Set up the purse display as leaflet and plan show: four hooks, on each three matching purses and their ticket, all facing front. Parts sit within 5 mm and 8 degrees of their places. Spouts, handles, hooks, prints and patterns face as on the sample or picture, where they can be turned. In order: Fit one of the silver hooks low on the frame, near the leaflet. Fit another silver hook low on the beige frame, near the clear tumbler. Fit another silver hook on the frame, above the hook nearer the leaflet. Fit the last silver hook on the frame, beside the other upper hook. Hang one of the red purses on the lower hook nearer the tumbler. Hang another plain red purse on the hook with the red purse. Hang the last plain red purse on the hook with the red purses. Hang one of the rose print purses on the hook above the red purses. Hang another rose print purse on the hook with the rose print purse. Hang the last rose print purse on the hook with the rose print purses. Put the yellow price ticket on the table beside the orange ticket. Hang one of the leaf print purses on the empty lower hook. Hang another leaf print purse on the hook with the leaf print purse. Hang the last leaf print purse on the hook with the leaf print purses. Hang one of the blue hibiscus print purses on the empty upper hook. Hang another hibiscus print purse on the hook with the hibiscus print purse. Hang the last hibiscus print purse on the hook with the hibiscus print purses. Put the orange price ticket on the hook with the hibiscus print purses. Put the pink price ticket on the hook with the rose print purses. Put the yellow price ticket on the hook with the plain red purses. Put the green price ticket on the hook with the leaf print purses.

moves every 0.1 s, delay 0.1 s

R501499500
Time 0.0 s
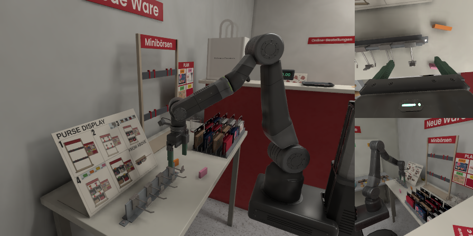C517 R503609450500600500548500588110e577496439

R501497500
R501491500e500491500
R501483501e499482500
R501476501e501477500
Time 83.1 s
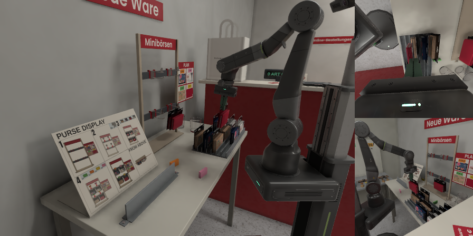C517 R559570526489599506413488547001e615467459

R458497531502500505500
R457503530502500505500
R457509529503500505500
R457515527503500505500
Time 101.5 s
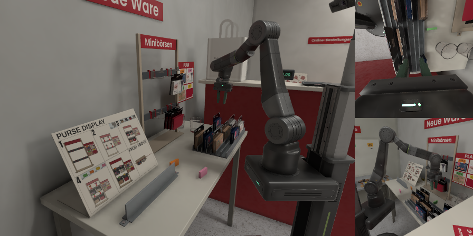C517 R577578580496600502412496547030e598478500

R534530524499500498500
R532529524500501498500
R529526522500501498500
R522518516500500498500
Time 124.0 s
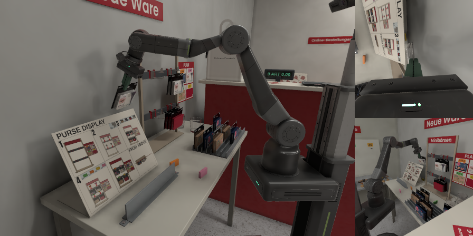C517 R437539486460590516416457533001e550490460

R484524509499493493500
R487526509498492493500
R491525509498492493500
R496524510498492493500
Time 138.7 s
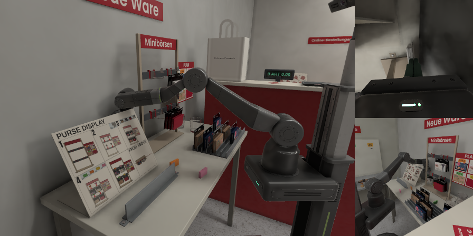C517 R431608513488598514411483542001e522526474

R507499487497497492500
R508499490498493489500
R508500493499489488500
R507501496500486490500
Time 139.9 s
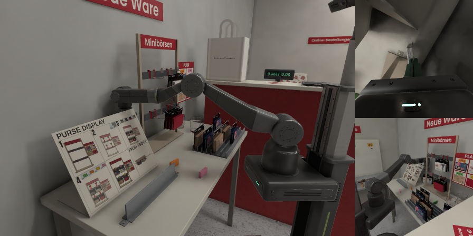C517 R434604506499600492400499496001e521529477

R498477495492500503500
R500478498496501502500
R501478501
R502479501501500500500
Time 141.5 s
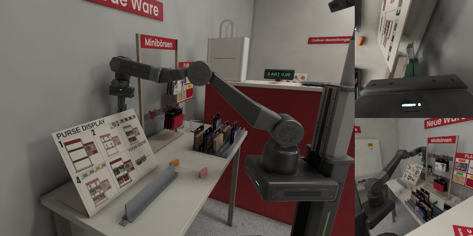C517 R430567498485599500401485508001e528515469

R498475487503508508500
R500474488502508509500
R502472488502508509500
R506471488503508509500
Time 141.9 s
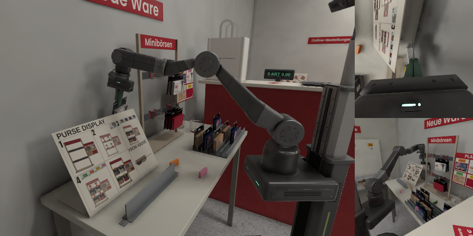C517 R429556493473596506406473519001e535505464

R510470488503508509500
R515469488502509509500
R520470490502509508500
R523475490502507506500
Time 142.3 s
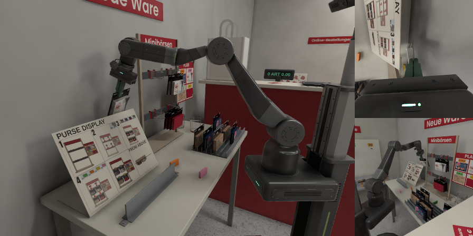C517 R434543488462592514413460530001e548492460

R524482490501506504500
R525490490500505502500
R527496490500504500500
R530502490499504498500
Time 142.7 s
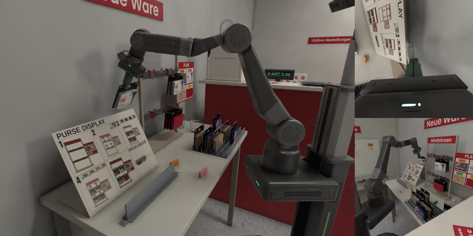C517 R444537483459589518419455536001e561483457

R530506492498504497500
R525503499499503497500
R520498508499501497500
R525494519499500497500
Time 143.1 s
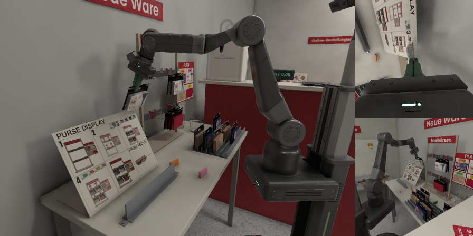C517 R455538482463591519419458541001e569479457

R534491527498500497500
R541488531498501497500
R542489533499501497500
R539490535499500496500
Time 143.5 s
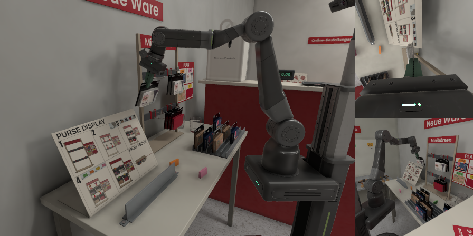C517 R470535493467593516417463543001e580474461

R536491538498500496500
R534493541498501496500
R532493543498501496500
R530493543499501496500
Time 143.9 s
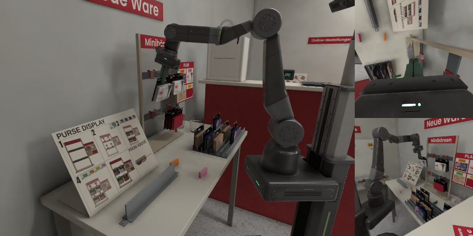C517 R485532511472595514416469544001e586472466

R529493544499500496500
R528493545499500497500
R525495546498501497500
R520497548498501496500
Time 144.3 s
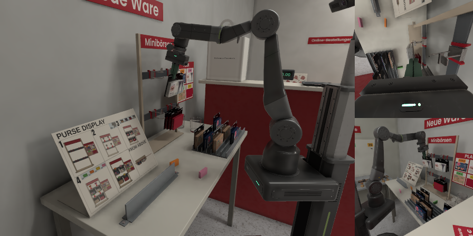C517 R498529531477597511415474545001e587473472

R515499549499501496500
R513500548499501496500
R513499545499500497500
R510499534499500498500
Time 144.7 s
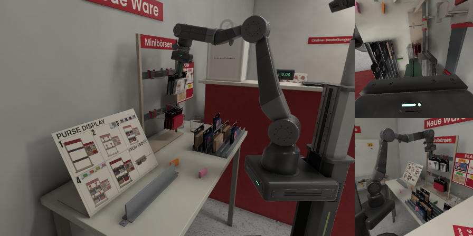C517 R504529552483598508414481547001e580477484

R506499520
R503499508501500499500
hold
hold
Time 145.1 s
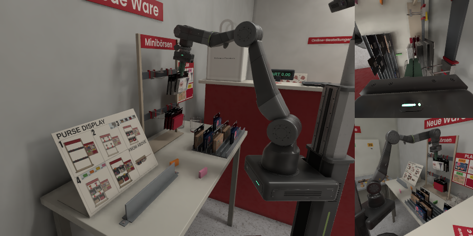C517 R506529560485599508413483547001e578479487

hold
hold
R500499499
R498500500500501500500
R495501502
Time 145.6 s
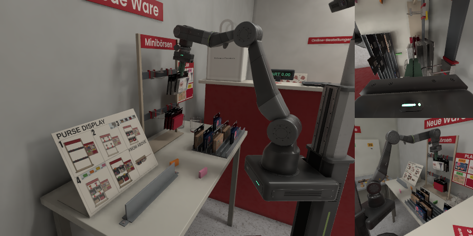C517 R505529561485599508413483547001e577480488

R493501503
R493502503
R493504503
R493504503
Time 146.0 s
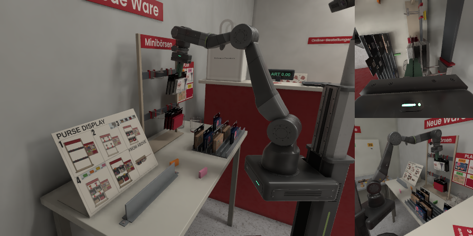C517 R502531563485599508414483547001e574482490

R493504503
R493504503
R493503503500500501500
R495501502
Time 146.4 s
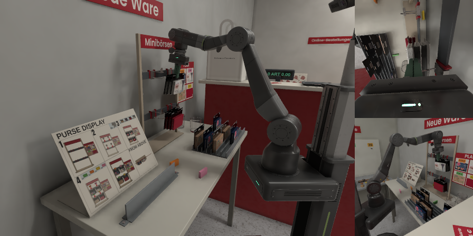C517 R498533564485599508414483547001e570484492

R497500501
hold
hold
hold
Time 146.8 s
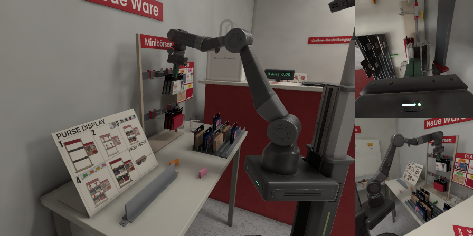C517 R497533565484598508414483547001e570485493

hold
hold
R501499499500500500513
hold
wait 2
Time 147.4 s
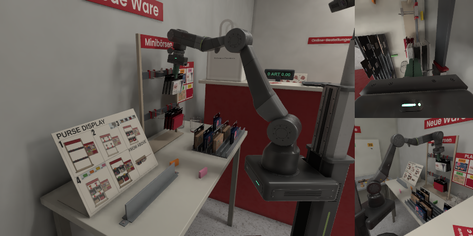C517 R497533565484598508414483548012e569485493

hold
hold
hold
R502495498
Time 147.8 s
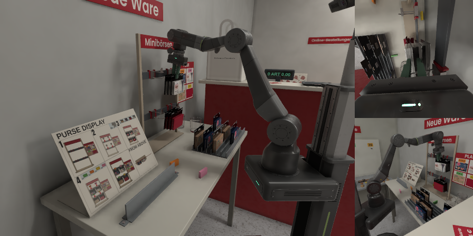C517 R497533565484598508414483547014e569485493

R502490496
R503483494
R505478491
R509480488499501501500
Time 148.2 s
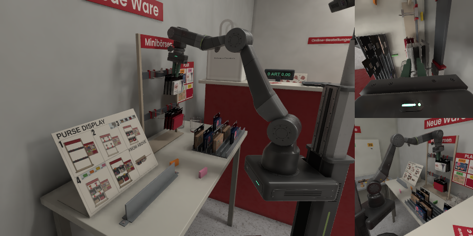C517 R498528564484598508414483547014e570484492

R511486485498504503540
R508492483497508506540
R503496481496511509540
R498498480494512510540
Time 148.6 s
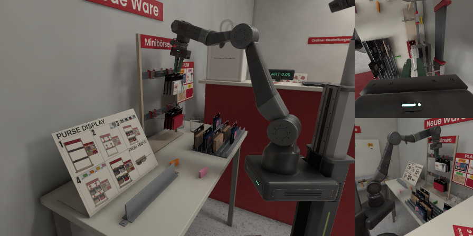C517 R501523557478597506419479555014e578479486

R496498481493513511540
R495499482494514512532
R495499481494514512500
R495499480494513511500
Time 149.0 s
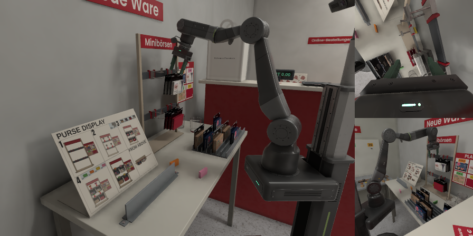C517 R498523549463593503437472572076e586474480

R495501482494513511500
R495503482493514511500
R495503482493514511500
R495503482494513512500
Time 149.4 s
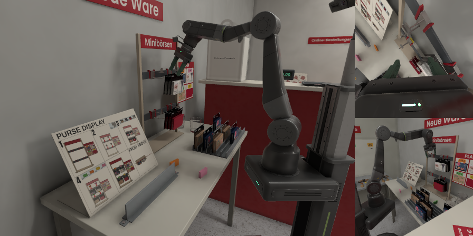C517 R496524542449586503458472586076e593471474

R495503483494513512500
R496503483494514511500
R496503483494514511500
R496503483494513511500
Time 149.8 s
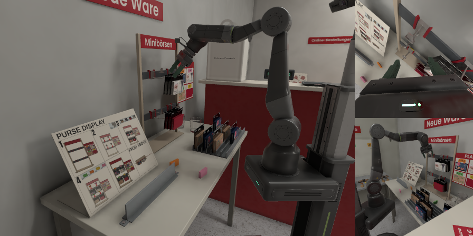C517 R493526535436576508482475595076e601469467

R496503484494513511500
R495503484494513511500
R495503484494514512500
R496503484494514512500
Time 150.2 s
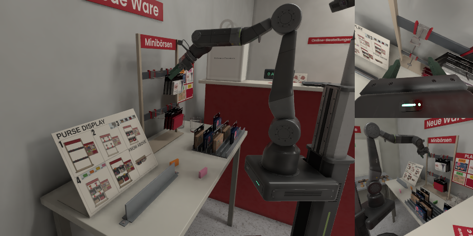C517 R491527528426565516506483598076e607468462

R497503484494513511500
R497503485494513511500
R497503487494513510500
R497502490495509508500
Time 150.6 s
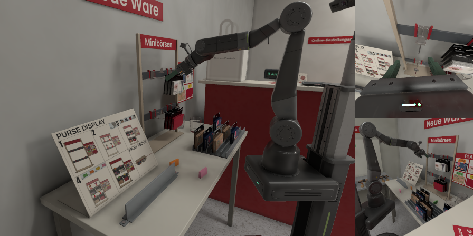C517 R489529522420554526528495596076e611468460

R498501493497505505500
R499501496499503502500
hold
hold
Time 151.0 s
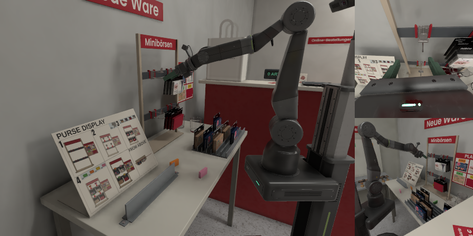C517 R488529519419550531535500594076e611468459

hold
R501499500
hold
R501501500
R501505500e500505500
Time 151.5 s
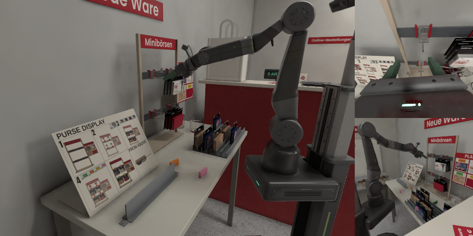C517 R488529519419550531535500594076e611468459

R500508499e500509500
R500511499e501513500
R500514499e501515500
R501517500e500518500
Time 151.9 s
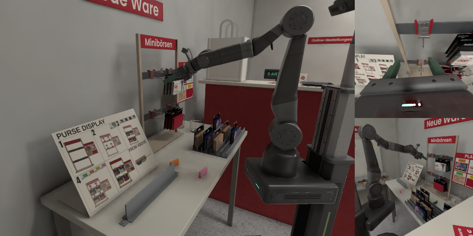C517 R488535519419550531535500594076e611473459

R501520500e500519500
R501523500e499520500
R500525499e498520501
R500522499e499520500
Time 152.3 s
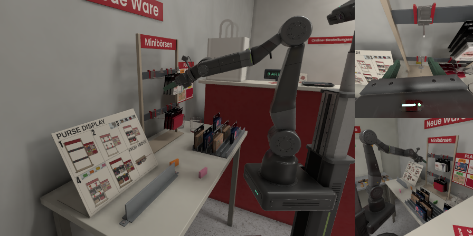C517 R488545519419550531535500594076e611481460

R500520499e500520500
R501519500e500520500
R501520500e500520500
R500520500e500520500
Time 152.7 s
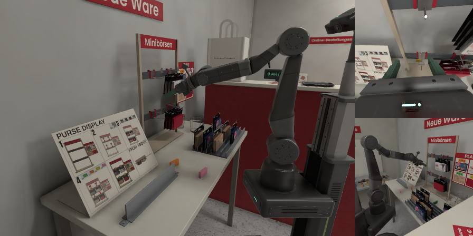C517 R488554519419550531535500594076e611490460

R500519499e501520500
R500519499e501520500
R501519499e501520500
R501520500e500520500
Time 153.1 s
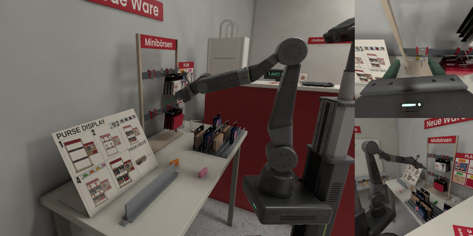C517 R488563519419550531535500594076e611499460

R501520500e500520500
R500519500e500520500
R500518499e501520500
R500520499e500520500
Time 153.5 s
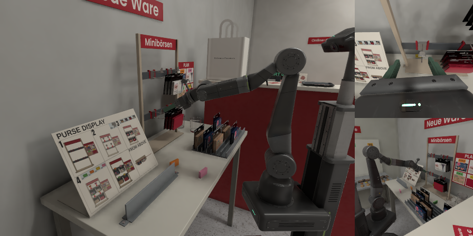C517 R488571519419550531535500594076e611508460

R501521499e500520500
R501520500e500520500
R500519500e500520500
R500519500e500520500
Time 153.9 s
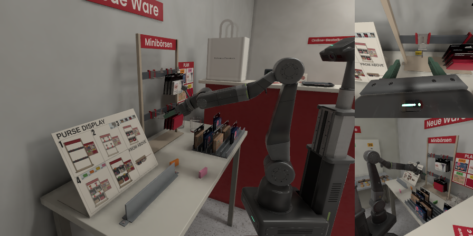C517 R488580519419550531535500594076e611517460

R500519499e501520500
R501520499e501520500
R501520500e500520500
R500519500e500520500
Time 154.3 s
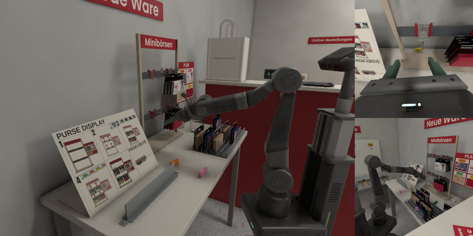C517 R488589519419550531535500594076e611526460

R500519500e500520500
R500519499e501520500
R501520499e501520500
R501520500e500520500
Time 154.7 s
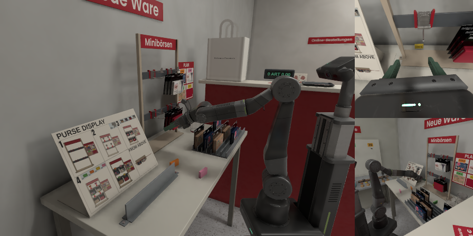C517 R488598519419550531535500594076e611534460

R500520500e500520500
R500519500e500520500
R500520499e500520500
R501520499e500520500
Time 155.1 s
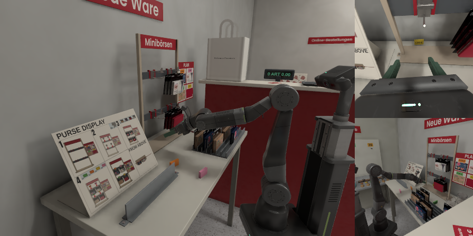C517 R488607519419550531535500594076e611543460

R501520500e500520500
R500519500e500520500
R500518500e500520500
R500519499e501520500
